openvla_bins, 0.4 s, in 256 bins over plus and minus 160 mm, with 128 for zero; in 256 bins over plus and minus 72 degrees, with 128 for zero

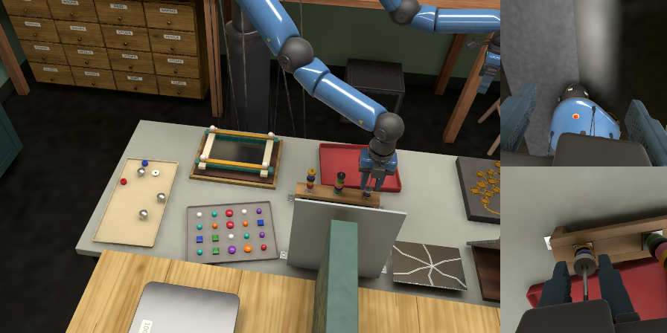R 348 53 1276, -1 68 73, -99 -12 10, 31. L 803 -294 1519, 0 68 73, -40 67 -63, 94. Base. Camera 1078, 0 -68 -73

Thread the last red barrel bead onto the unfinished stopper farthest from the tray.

107 95 98 128 128 128 84 128 128 128 128 128 128 255 128 128 128
